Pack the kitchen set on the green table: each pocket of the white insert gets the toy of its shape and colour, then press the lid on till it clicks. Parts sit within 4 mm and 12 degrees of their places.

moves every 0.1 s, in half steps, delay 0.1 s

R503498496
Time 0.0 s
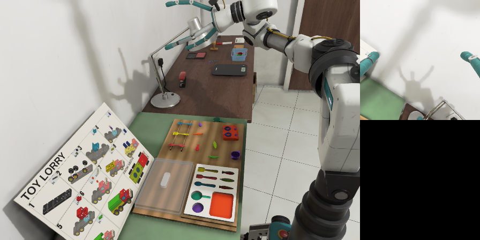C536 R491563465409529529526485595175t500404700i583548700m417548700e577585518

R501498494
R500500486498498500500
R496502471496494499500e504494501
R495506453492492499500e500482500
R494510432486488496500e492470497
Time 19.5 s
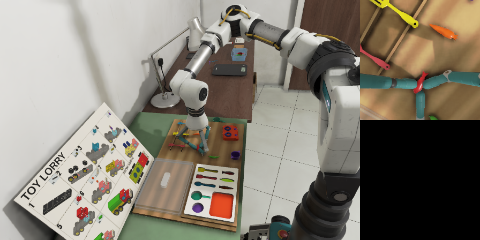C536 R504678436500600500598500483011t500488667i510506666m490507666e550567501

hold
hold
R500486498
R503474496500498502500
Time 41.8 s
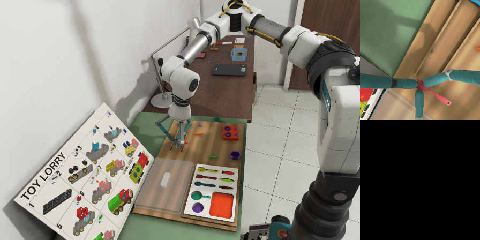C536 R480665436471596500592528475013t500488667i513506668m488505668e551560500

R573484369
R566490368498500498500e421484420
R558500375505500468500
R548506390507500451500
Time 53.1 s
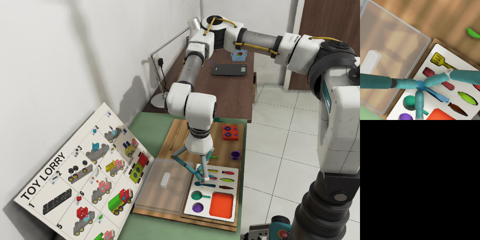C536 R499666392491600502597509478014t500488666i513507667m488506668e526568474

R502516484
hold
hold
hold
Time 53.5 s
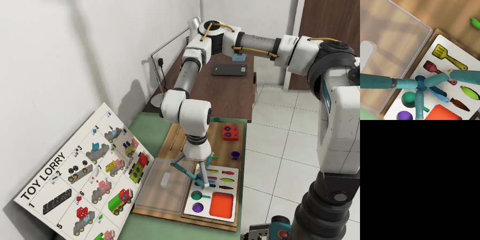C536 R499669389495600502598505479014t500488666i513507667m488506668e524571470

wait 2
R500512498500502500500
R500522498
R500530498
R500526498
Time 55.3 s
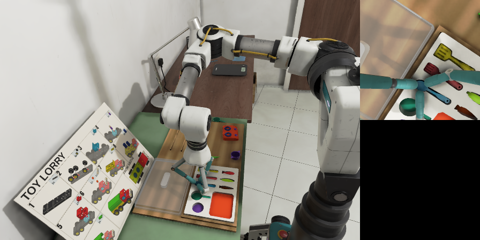C536 R499674389495600501597505478014t500489666i513507668m488507668e523574469

R502498498498500500500
R504498499
hold
R502498498500500498500
hold
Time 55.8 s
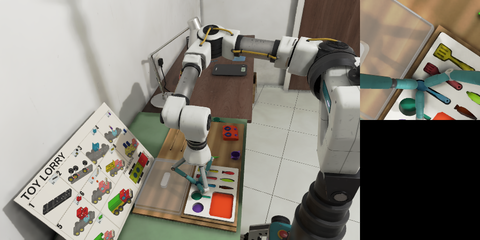C536 R499674389496600500597504478014t500489666i513507668m488507668e523575470

hold
hold
Rt500501500
Ri499500500m501500500
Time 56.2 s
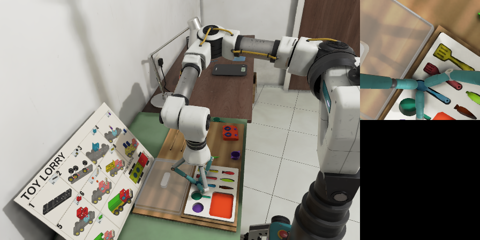C536 R499674389497600501597504478014t500489666i513507668m488507668e523575470

Rt500499500i501500500m499500500
Rt500498500i501501500m499501500
Rt500497500i502501500m498501500
Rt500495501i502501500m497502500
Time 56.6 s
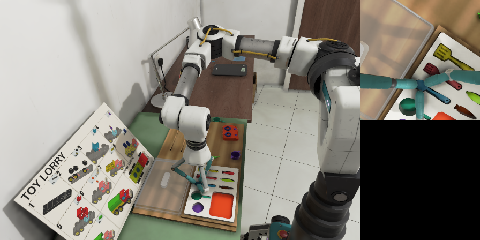C536 R499674389497600501597504478015t500488666i514508668m488507668e523575470

hold
hold
hold
hold
R503482496t500498500i501501499m499501499
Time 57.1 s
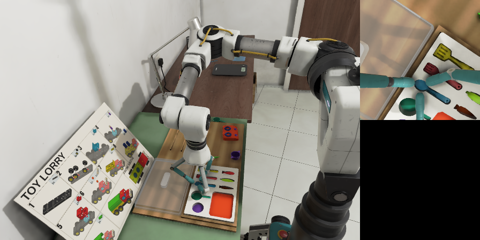C536 R499674389497600501597504478022t500483667i516509668m485509668e523575470

R504464501499502504500
R508444513498512516500i501501500m499501500
R511436534495524532500
R518438559493536548500
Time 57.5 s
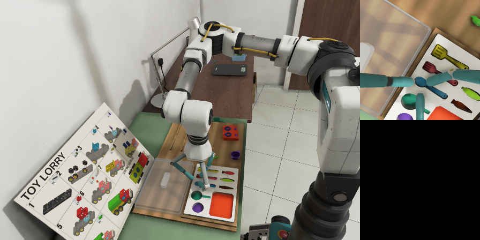C536 R499669390492600500596508475025t500481667i517510667m484510667e524572471

R521446580488544557500
R523458592481552560500
R522468598476556557500
R521476604469560550500e601512610
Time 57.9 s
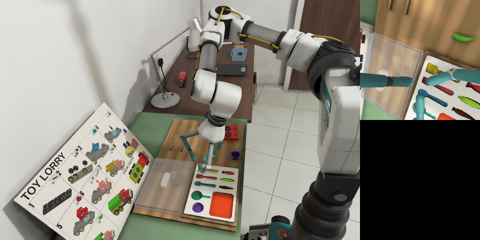C536 R500660403462593499581532451026t500481667i517510668m484510668e535563484

R519480610462564539500e621530616
R516486615458568522500e640540621
R513490619457570506500e655542615
R509494619460570484500e650534594
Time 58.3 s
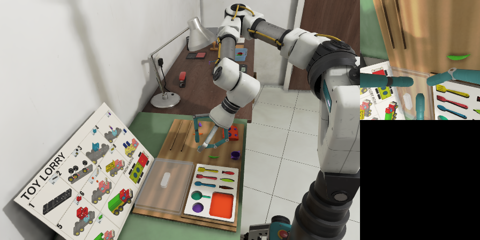C536 R502657421444583497551532420026t500481667i517510668m484510668e553566503

R505498616464568469500e631524569
R500502609470564453500
R497508603476558444500
R496512594482552441500
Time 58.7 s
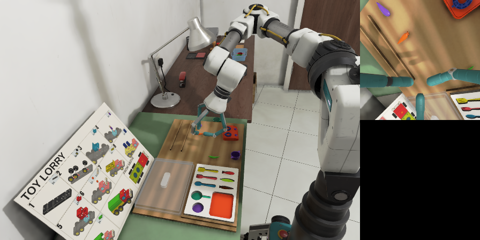C536 R503658440458591499520509402026t500481667i517510668m484510668e573571515

R496518584488546442500
R496524568493538449500
R496528554496530455500
R499530536500520470500
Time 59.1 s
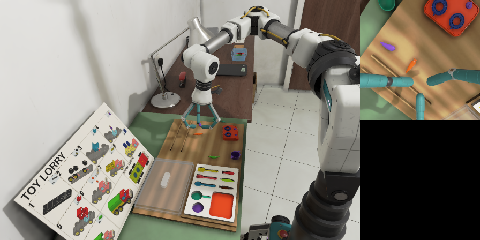C536 R505662454489599499496499400026t500481667i517510668m484510668e575573516

R501528520501512482500e483506493
R501520508e490506497
Re498502500
hold
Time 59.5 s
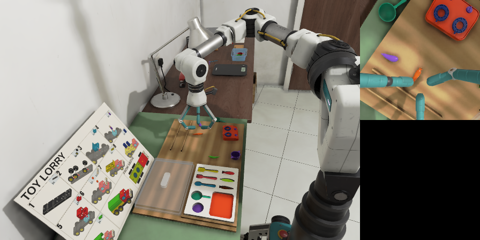C536 R505666458500600500489500401026t500481667i517510668m484510668e571574515

hold
hold
R503508496
R500520498
R500534498500498498500
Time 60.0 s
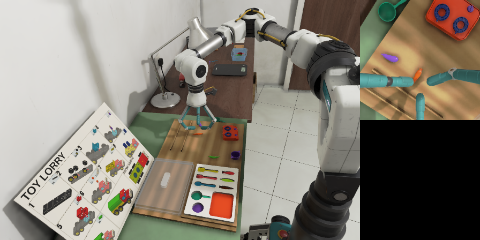C536 R505667458499600500489500401026t500481667i517510668m484510668e571574515

R498542498
R500544498
R502540498502498500500
R502530498
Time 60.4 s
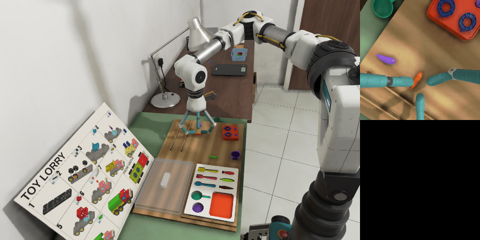C536 R505673458500600500490500401026t500481667i517510668m484510668e569577514

R502522498
hold
R500504498
hold
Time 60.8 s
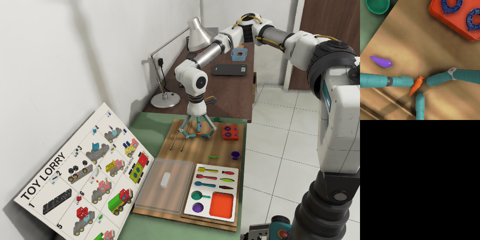C536 R505678458500600500491500400026t500481667i517510668m484510668e568579514

hold
Rt500502501i497499500m502498500
Rt500504501i496498500m504497500
Rt500504501i496497500m504497500
Rt500505500i496497500m505498500
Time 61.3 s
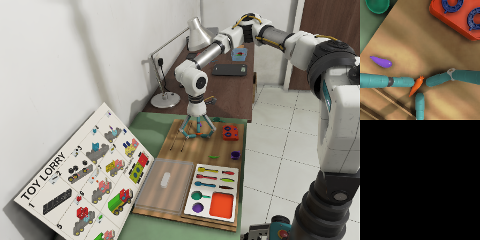C536 R505678458500600500491500400021t500483667i514509668m486508668e568579514

Rt500505500i496497500m505498500
Rt500505500i496498500m504498500
Rt500499500i500501500m504497500
Rt500499500i501500500m504497500
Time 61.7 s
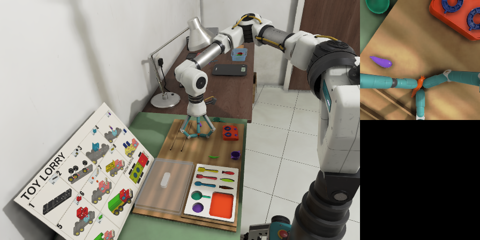C536 R505678458500600500491500400010t500489668i510506668m491506668e568579514

Rm505496500
Rt500503499i498498499m501499499
Rt500505498i495497498m502498498
Ri496498498
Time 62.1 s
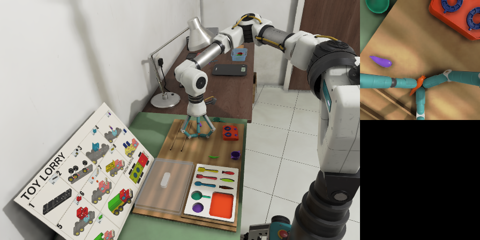C536 R505678458500600500491500400008t500487668i510506667m494504668e568579514

Rm502497498
Ri498497499
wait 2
R502486498
R503470496500498502500
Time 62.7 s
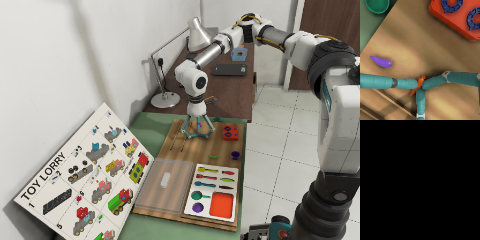C536 R505678458500600500491500400006t500489667i508506667m494505668e568579514

R504452486499486508500
R510442475500472514500
R516444456503454523500e533476513
R521450440504440531500e533478511
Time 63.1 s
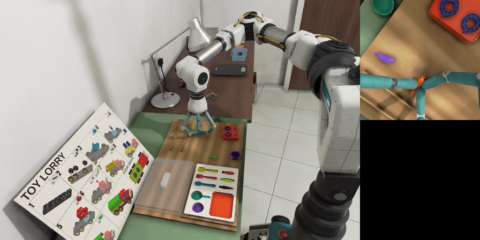C536 R505672457497600500497500400006t500489667i508506667m494505668e571577515

R524460431507430535500i499496499m501496498e529480508
R527470425511424536500
R527478425515420535500i498498498m502497498
R525482425519420533500
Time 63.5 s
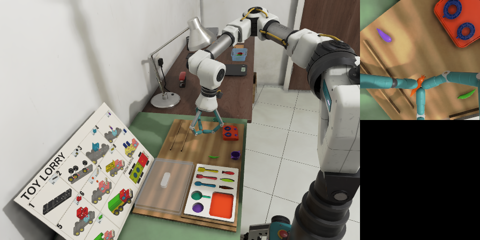C536 R507665447479598499531506405006t500489667i508505667m494505668e574573516

R523486426524420530500e481484491
R523486426529420526500e464478481
R520490428531418521500e455474477
R520490428534418517500e446472470
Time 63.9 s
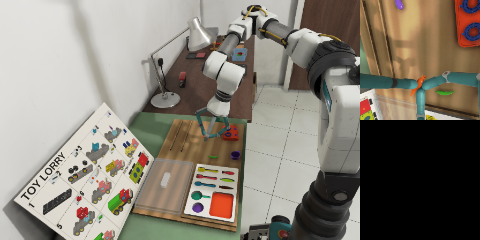C536 R510663435463593498567525430006t500489667i508506667m494505668e571571514

R520494430536418513500e435470458
R518494430537420509500e430464454
R518494430538420505500e427464443
R518496430538420499500e425458435
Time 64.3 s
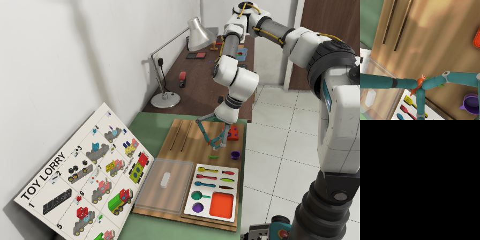C536 R513662424456590497587541472006t500489667i508506667m494505668e560565507

R516496430537420495500e429456431
R516498430536420491500e432454427
R514498429534420487500
R514498429533420483500
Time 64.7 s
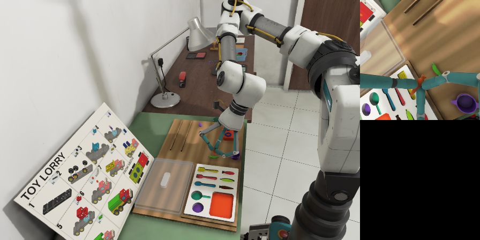C536 R515661413459591497589541521006t500489667i508506667m494505668e547558495

R513500427529420478500
R513502425528418474500
R511506423522420471500
R513508423519420468500e451508432
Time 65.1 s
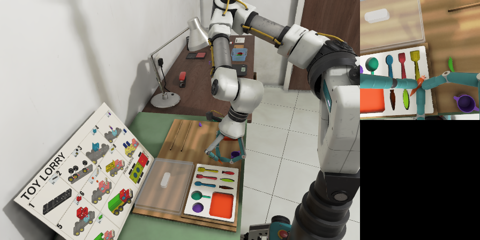C536 R518662402470596498573524564006t500489667i508506667m494505668e537553483

R511512425515426468500
R510514429511434469500
R509518439506444473500
R507520449503454476500
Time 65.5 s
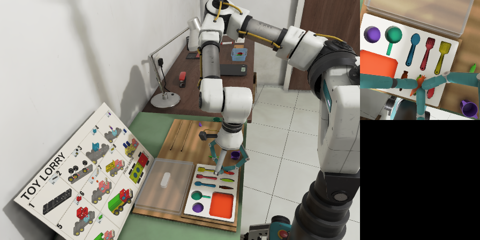C536 R521664390488599499543506590006t500489667i508506667m494505668e529555471

R507522465502468484500
R505522479499480492500
hold
R503508494
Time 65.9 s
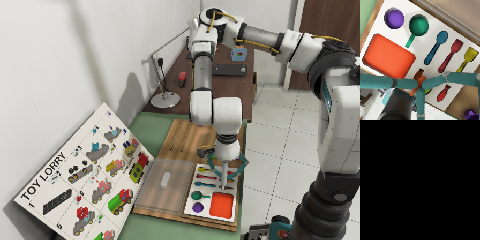C536 R522668384499600500524500597006t500489667i508506667m494505668e524561466

hold
R501500496502500500500i499497499
hold
R500498498
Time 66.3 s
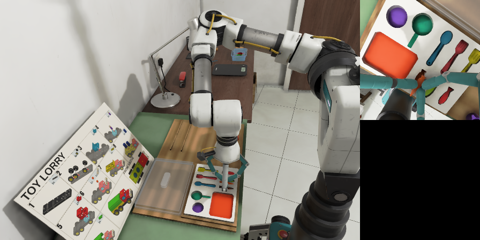C536 R523669383500600499522501598006t500489667i508506667m494505668e524562466

hold
R500504498
R500518498500502500500
R502528498
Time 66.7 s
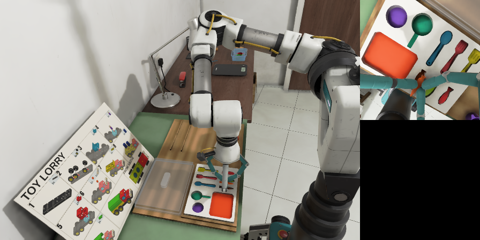C536 R523669383500600500522500598006t500489667i508506667m494505668e524562465

R502530500502502498500
R502524500
hold
hold
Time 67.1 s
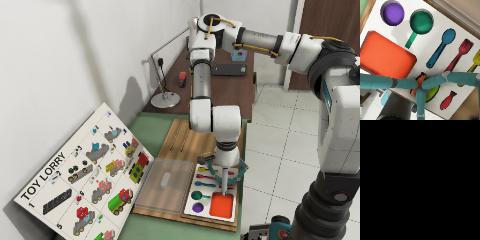C536 R523673384500600500523500597006t500489667i508506667m494505668e522565464

hold
hold
R503498496500500502500
R503498496498500502500
hold
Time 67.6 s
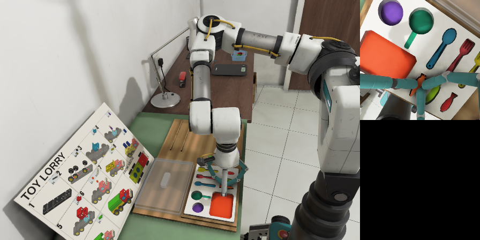C536 R523674384500600501523499597006t500489667i508506667m494505668e522565464

R501498496
hold
hold
hold
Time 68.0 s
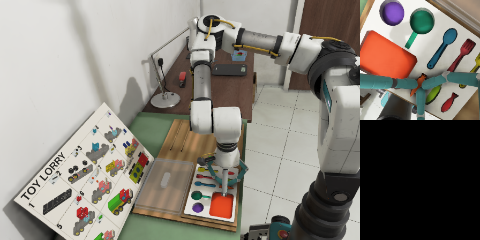C536 R523674383500600500523501597006t500489667i508506667m494505668e522565465

Ri498498498
Rt500501499i500499499m499499498
Rt500497500i505501500m494502500
Rt500494500i508503500m491504500
Rt500494501i507503501m491504501
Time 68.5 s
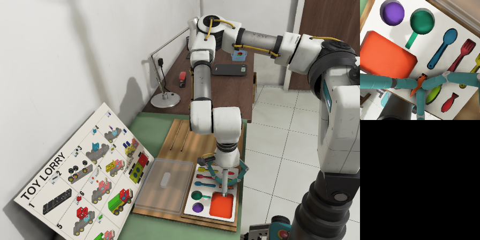C536 R523674383500600500523501597009t500488667i509506667m492505667e522565465

Rm496502500
Rt500499500
hold
hold
R502484498t500498500i502501500m498501500
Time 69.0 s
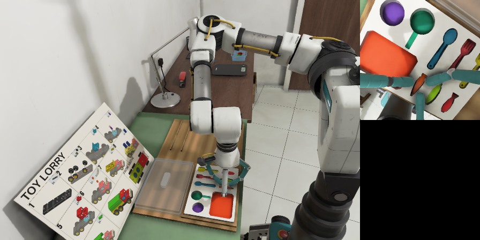C536 R523674383500600500523501597023t500482667i516509668m485509667e522565465

R502468502500500502500
R508446517501500510500e524452528
R512432540499498518500e542438546
R524430574498496530500
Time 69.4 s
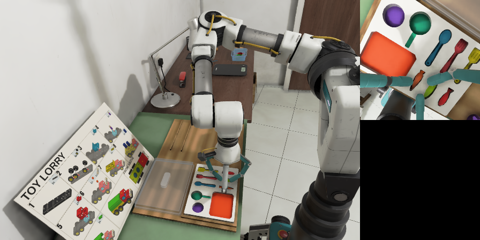C536 R523669385497600499523501597027t500480668i517510668m483510668e524563466

R533436606497496538500
R538450629499494538500e616440632
R540462641499494534500e639464643
R538474645501492520500e662488651
